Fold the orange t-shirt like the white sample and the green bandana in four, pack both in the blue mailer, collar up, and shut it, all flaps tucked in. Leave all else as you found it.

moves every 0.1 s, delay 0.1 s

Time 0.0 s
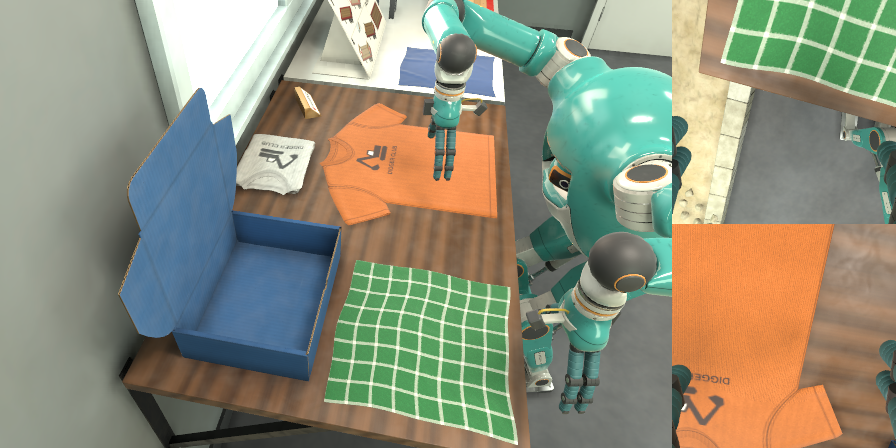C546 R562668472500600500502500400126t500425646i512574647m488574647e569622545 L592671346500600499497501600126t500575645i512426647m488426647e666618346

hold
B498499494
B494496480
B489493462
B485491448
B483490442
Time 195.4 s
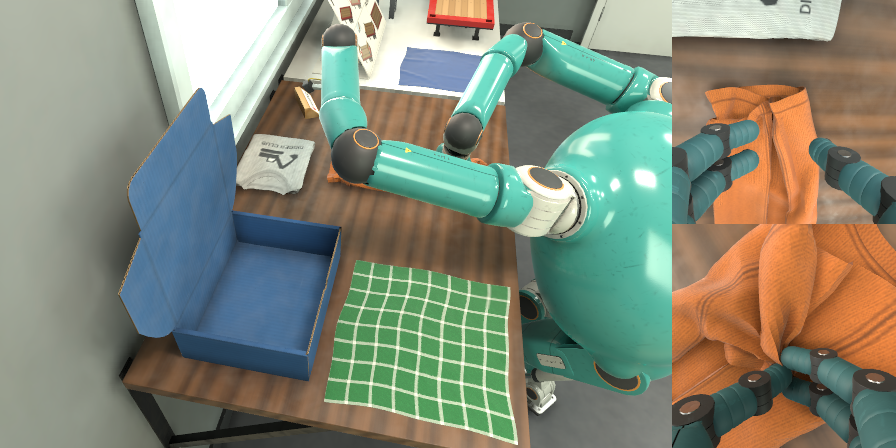C546 R573695479507591541571524434000t500497641i512506645m488505644e609626515 L507672499503598517518482597034t500526646i512475647m488475647e515629417

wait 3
Rt500520488i500481490m500483491
Rt500510495i500490495m500491496
Rt500495502i500502500m500503501
Rt500490504i500506501m500507502
Rt500488504i500507501m500508502
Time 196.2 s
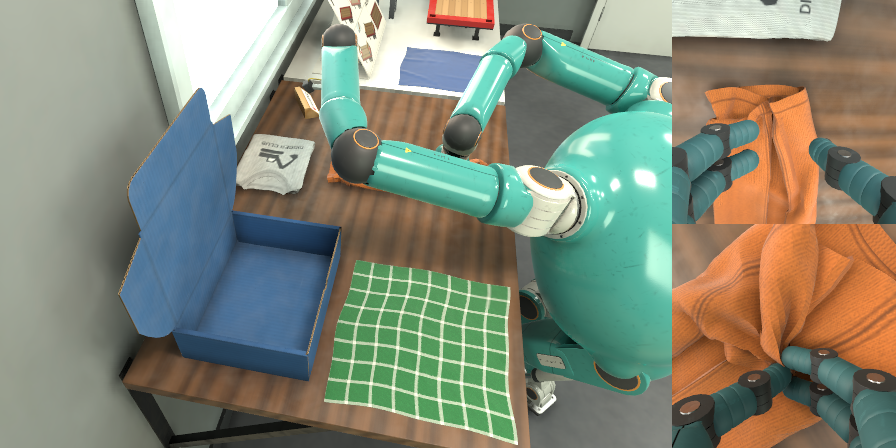C546 R572695479507591541571524434000t500496642i512507645m488506645e609627514 L507672499503598517518482597034t500526646i512475647m488475647e515629417

Rt500491504
Rt500494501i500505501m500505501
Rt500498500
Rt500497499i500504500m500504500
Ri500503500
Rt500498500
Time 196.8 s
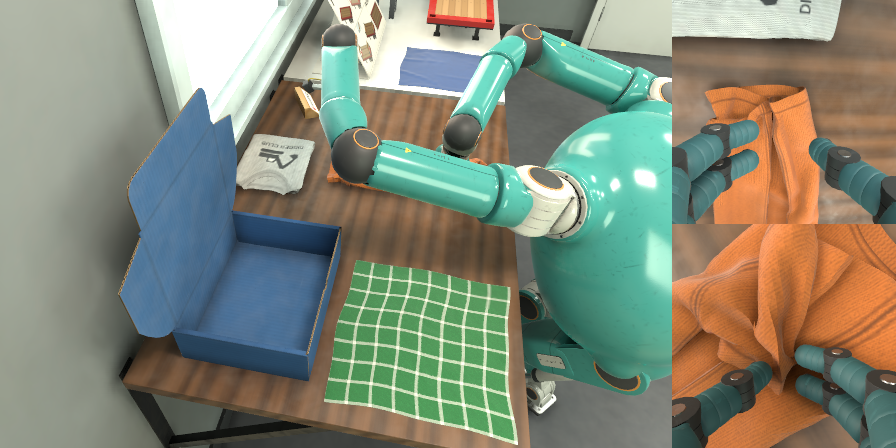C546 R572695479507591541571524434017t500482645i512516646m488516647e609627515 L507672499503598517518482597034t500526646i512475647m488475647e515629417

hold
Rt500497500i500503500m500503500
Rm500503500
hold
hold
Rt500497500i500503500m500503500
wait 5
R500498499500501500500t500499500i500501500m500501500
R500494498499502501500
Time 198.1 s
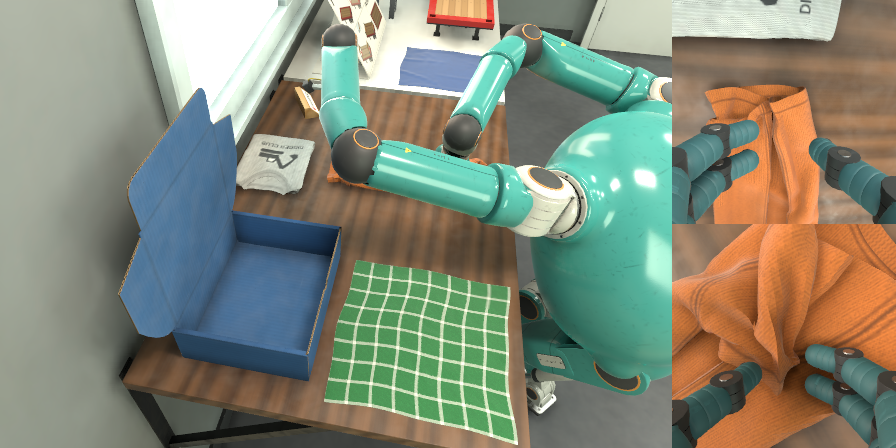C546 R572695479507591541571524434030t500476645i512523647m488522646e609627515 L507672499503598517518482597034t500526646i512475647m488475647e515629417

R500488496497503502500t500498500i500502500m500503500
R501483496495505503500t500498500i500502500
R501480497494507503500t500498500i500502500m500503500
R500479499493508503500
R500479502492508503500t500499500i500502500e510490514
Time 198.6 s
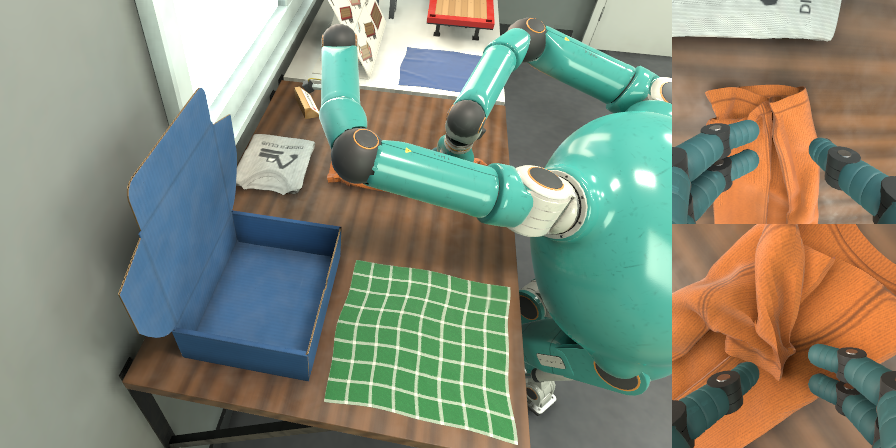C546 R572688477507594535565522427034t500474645i512525647m488525646e611624517 L507672499503598517518482597034t500526646i512475647m488475647e515629417

R500480505491508503500t500499500i500501500e512490517
R500481507491509503500t500499500i500501500m500501500
R501482509491509503500
R501482511492509503500t500499500i500501500m500501500
R501481513492509503500
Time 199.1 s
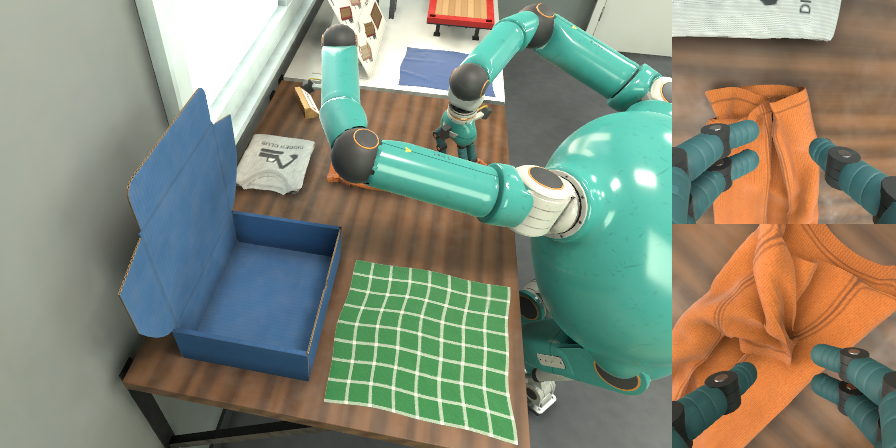C546 R573678479505598518552513415037t500472645i512527647m488527647e617620526 L507672499503598517518482597034t500526646i512475647m488475647e515628417

R501482515492509503500t500499500i500501500m500501500
R501483518491509503500
R501485517492508503500
R501489514495505502500
R500493509497503501500
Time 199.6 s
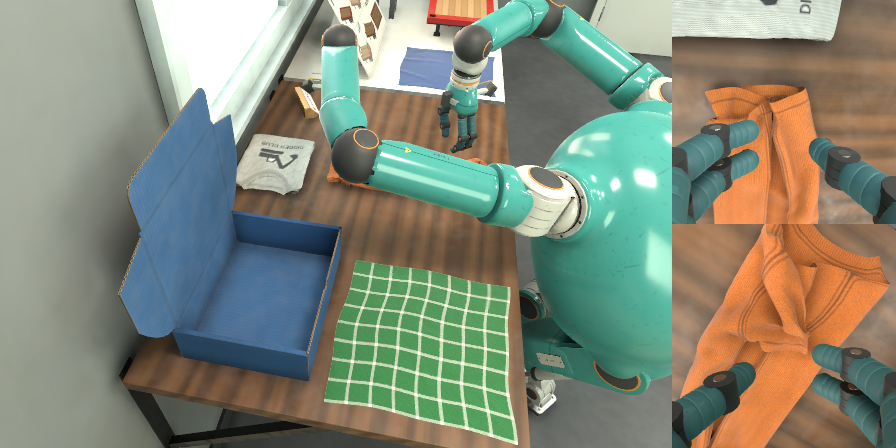C546 R573668487501600502536502407039t500471645i512528647m488528647e626619537 L507672499503598517518482597034t500526646i512475647m488475647e515629417

hold
hold
hold
B500498503
B500494512
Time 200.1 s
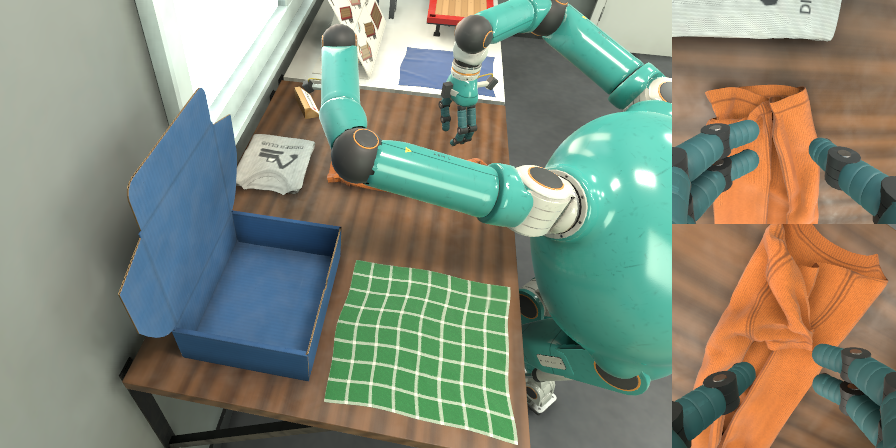C546 R573667490500600500534500406039t500471645i512528647m488528647e628619539 L507672499503598517518482597034t500526646i512475647m488475647e515628417

B499489524
B499483537
B499478548
B499473558
B499470565
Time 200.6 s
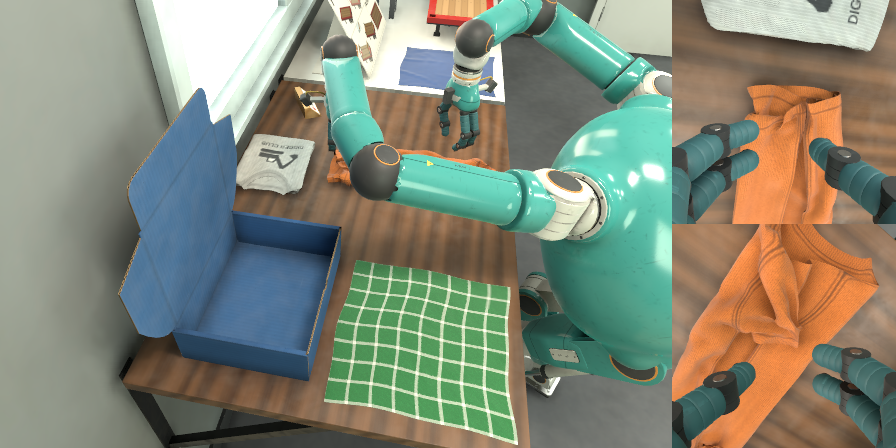C546 R573667484500600500545500411039t500471645i512528647m488528647e622619540 L506672485501598518506482598034t500526646i512475647m488475647e522628407

B499467571
B499465575
L500500501 B499464577
B499465576
B500467574
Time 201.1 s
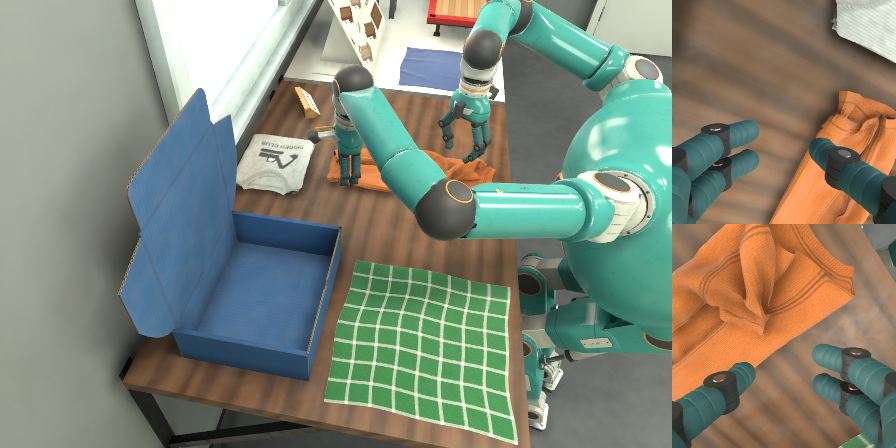C546 R575667471500600500570500429039t500471645i512528647m488528647e604619539 L512672452495598517476482595034t500526646i512475647m488475647e552629381

B500469568
B499472561
B499476552
B499481542
B499486530
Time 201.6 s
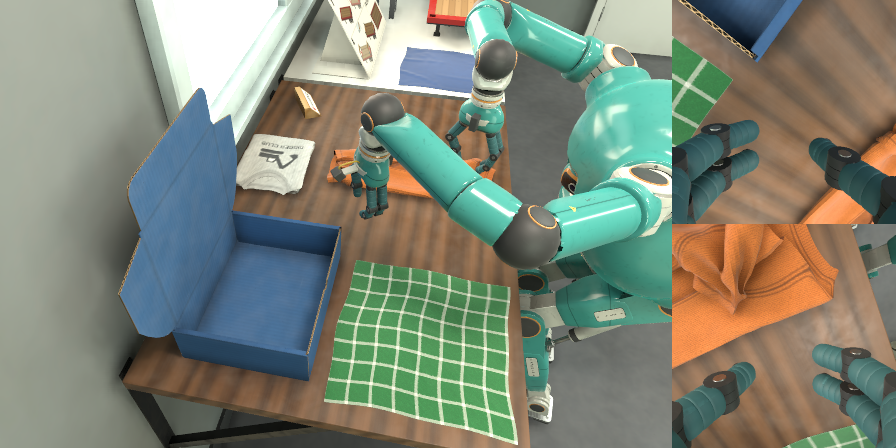C546 R579667463500600500583500444039t500471645i512528647m488528647e594619536 L520672432492598516457482589034t500526646i512475647m488475647e573629371

B499492517
hold
hold
hold
hold
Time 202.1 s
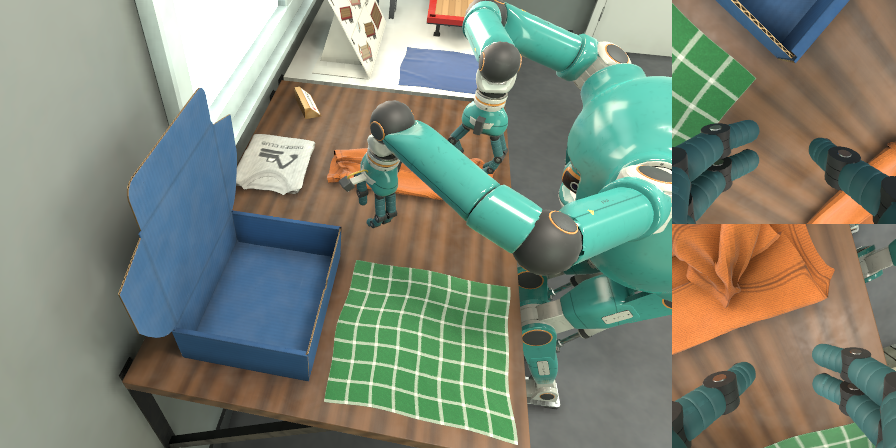C546 R579667462500600500585500448039t500471645i512528647m488528647e591619534 L522672428491598515453482587034t500526646i512475647m488475647e580629368

hold
R501500503 L503500502500499500500
R501500505500499500500 L506500504499498499500
R503501510500498500500 L511500507499496499500
R504502514500497500500t500501500i500499500m500499500 L516500510499494499500
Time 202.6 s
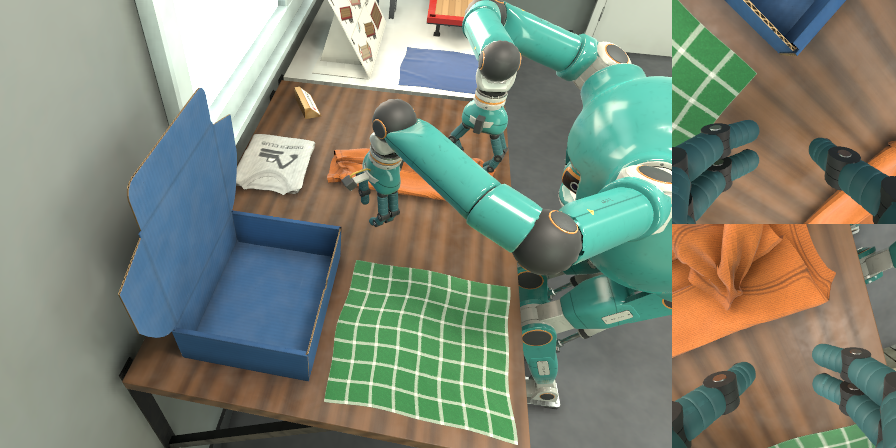C546 R580667463500600500586500449039t500471645i512528647m488528647e591619536 L524672429492599514451483586034t500526646i512475647m488475647e580628368

R505502518500497500500 L521500512498492498500
R507502520500497500500 L525500515498491498500
R507503522500496500500 L526501516498491498500
R507504521500496500500i500499500 L526501516498491497500
R507504520500496500500m500499500 L526501516498490497500
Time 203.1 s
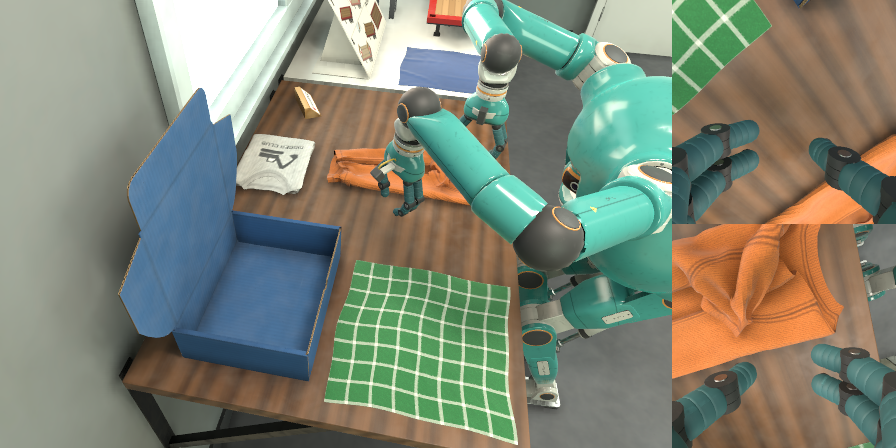C546 R583668474499600499589500454038t500472645i512527647m488527647e592621546 L537672436493599510438488578034t500526646i512475647m488475647e580627369

R506504519500496499500e505501517 L525502515498490497500
R506505518501496499500t500504499i500497499m500497499 L525502514498491497500
R507506517501496500500t500501500i500499500m500499500 L526502515498491497500i500501500
R507506516500496500500t500504499i500497499m500497499 L526502515498490498500
R506506515500496500500t500499500i500501500m500501500 L525502515497490498500
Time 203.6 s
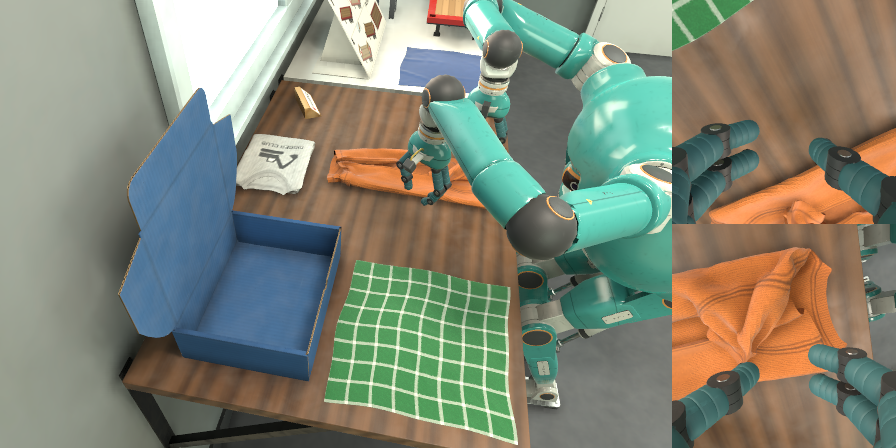C546 R587671484500600500592500461034t500474645i512525646m488525646e594623556 L551673445496600505425494565034t500526646i512475647m488475647e578625372

R506506513500496500500t500503500i500498500m500498500 L525503515497491497500e495494512
R507506512500497500500t500499501i500501501m500500501 L525503514498491497500e496493512
R507506512500497500500 L525503513499491498500e497494510
R506507511500496500500 L525503514500491498500
R506508510499496500500 L525505514500491498500
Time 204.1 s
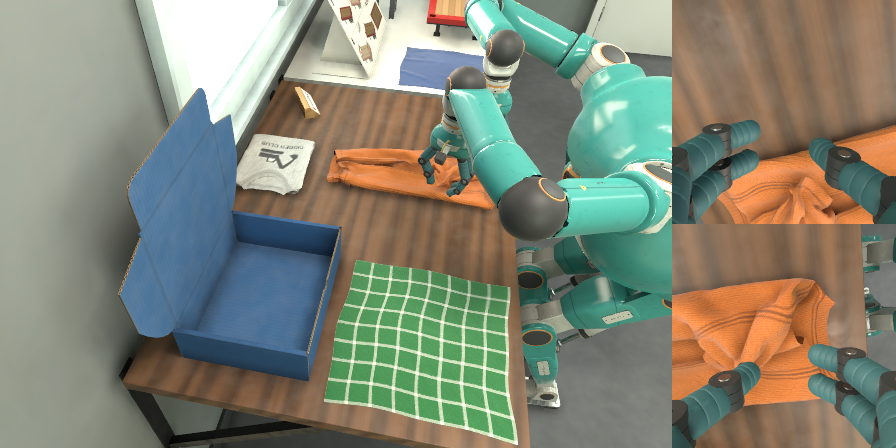C546 R591675491499600500595501468033t500474646i512525647m488525647e597626565 L566675453499600501413499550034t500526646i512476647m488475647e575621380

R506509509499496500500 L525506513501491499500
R506509509499497500500 L525508513501491499500
R507510509499497500500 L524510512501492499500
R507511508499496500500 L524512513502492499500
R507511507499496500500 L524513512502491499500
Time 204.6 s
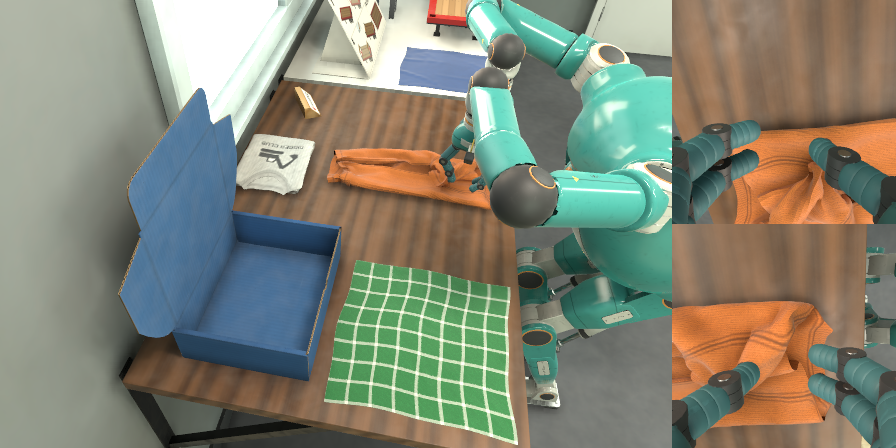C546 R594680496499600497597500475033t500474646i512525647m488524647e600630571 L579679460500600502406499535034t500526646i512476647m488475647e573621385

R507511506498497500500 L524514512501491499500
R507512506498497500500e506505510 L523514512501492499500
R506511505499497500500 L521512511501493499500e496497512
R505509503 L517510508501494499500
R504507501499498500500 L512507505501496500500
